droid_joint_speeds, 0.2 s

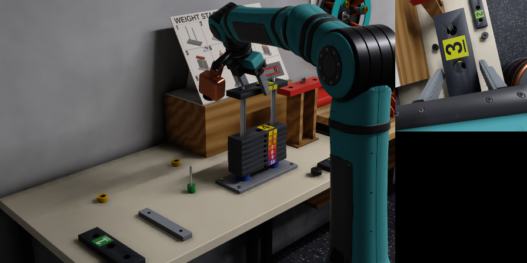R joints 17 0 96 -27 75 -105, 641 -280 281, 3 -47 -88, -100 -6 0, 68. Camera -450 761 719, 74 -57 -35, -61 -79 -3

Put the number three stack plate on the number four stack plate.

[-0.37, -0.08, 0.37, -1.26, -0.11, 0.82, 0.38]
